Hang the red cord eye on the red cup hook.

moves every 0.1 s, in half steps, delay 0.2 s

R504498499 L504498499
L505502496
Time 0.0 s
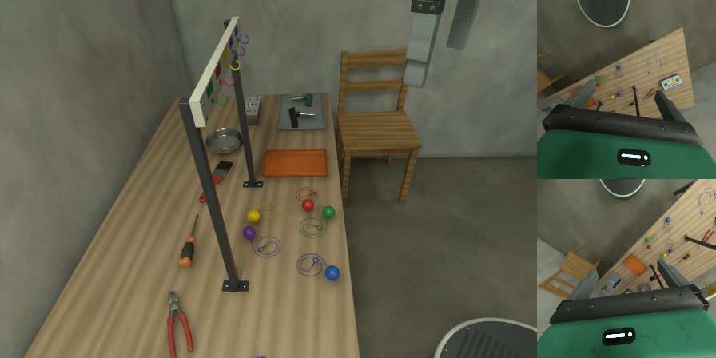C542 R585530443500600500435500424110e675488464 L550548345501600500434500425110e567486253

L503508490500498500497
L501520482500496500500
L500534470500494500495
L499552456500490500500
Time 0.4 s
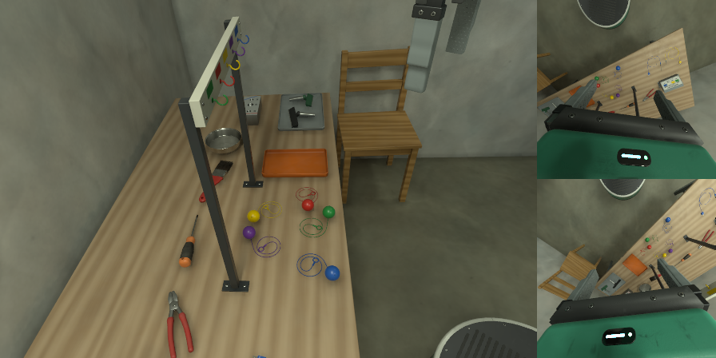C542 R585530443500600500435500424110e675488464 L550550344501600500435500424107e567487252

L497564442500488500495
L495576434500486500500
L494586425500484500495
L496578435500486500500
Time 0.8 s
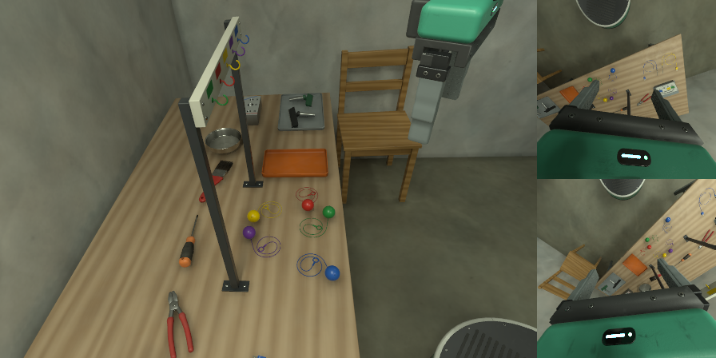C542 R585530443500600500435500424110e675488464 L549562334501600500441501419097e566496244

L500554453500490500500
L500536467498492501500
L501532472498492501500e498576474
R505500504 L501532472500494500500e500580477
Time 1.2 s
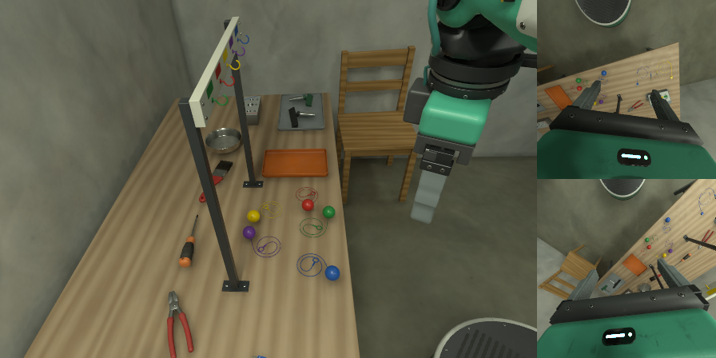C542 R584530442500600500435501424110e675488464 L547577321502600501448502414092e566516231

L502536469500494500495e513542478
L500542463498492501500e533464478
L499548456498492501500e542428483
L501550452500490500494e542440486
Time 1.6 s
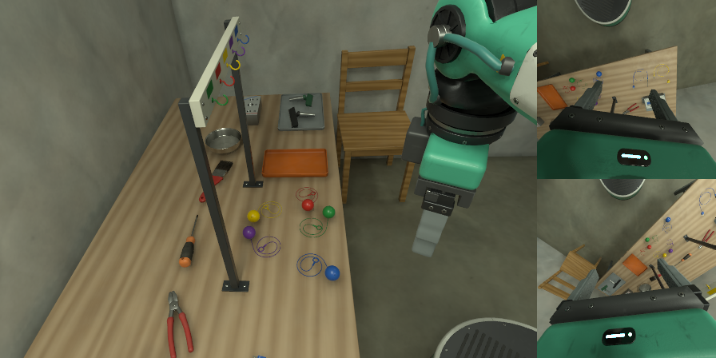C542 R584530443500600500435501424110e675488464 L546586315501600501454502411087e570526224

L498556457501488502500
L494562465501486502495
L490558487500484500500
L488546514502482499495
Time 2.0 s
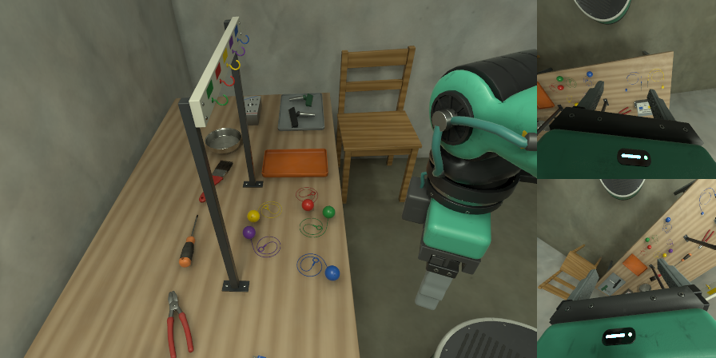C542 R585530443500600500435500424110e675488464 L545598306501600502462502408076e577516222

L489528538502484499500
L492510556500486500500
L494502565501488502495
L494498565501488502500
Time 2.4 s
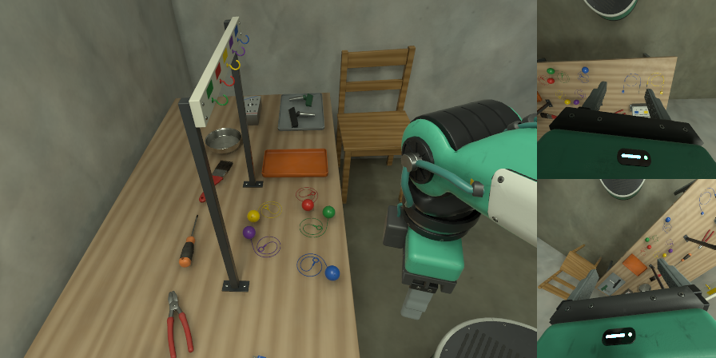C542 R584530443500600500435501424110e675488464 L542605312502600502473503404071e568531224

L494496565500490500500e453690560
L493496568500490500500
L492494576501490502494
L492492596501488502500
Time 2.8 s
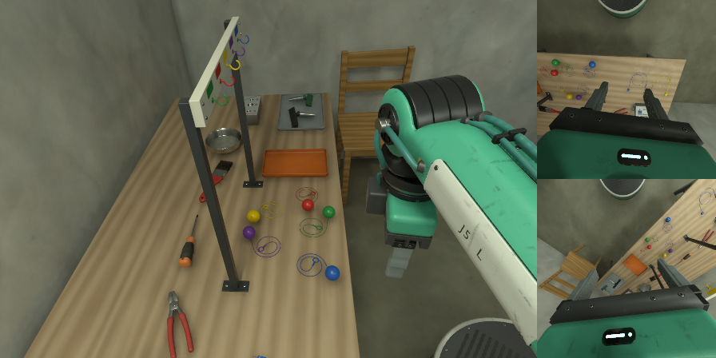C542 R585530442500600500435500424110e675488464 L540605326501600503480503402066e559566235

L489488616500486500495e441566632
L488488627500484500500e438512627
L485488624501482502495e442476616
L486488621501482502500e448460607
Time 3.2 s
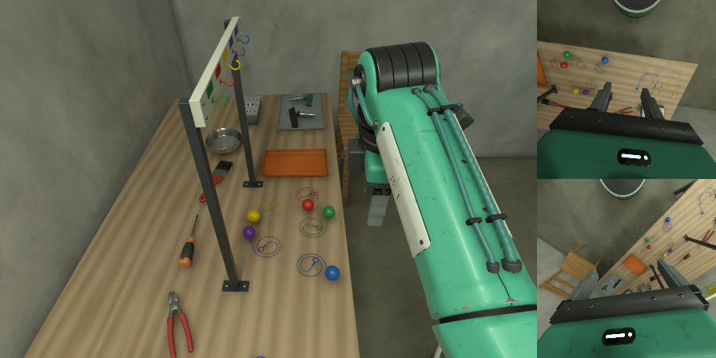C542 R585530443500600500435500424110e675488464 L537603349501600503491504401055e547580260

L486488621503482500495e455454606
L486488621504484502500e466460611
L486490621504484502494e476472615
L484490622503482500500e486484618
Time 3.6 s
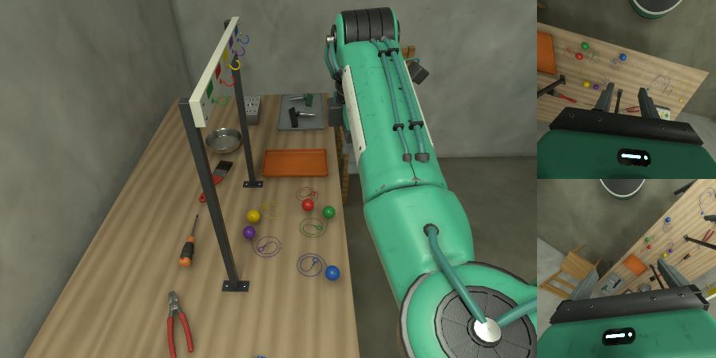C542 R585530443500600500435501424110e675488464 L533601372501600504502504400045e539573278

L484492622503482500495e496490621
L484492622503482500500
L486490621504482502495
L486492621502484503500
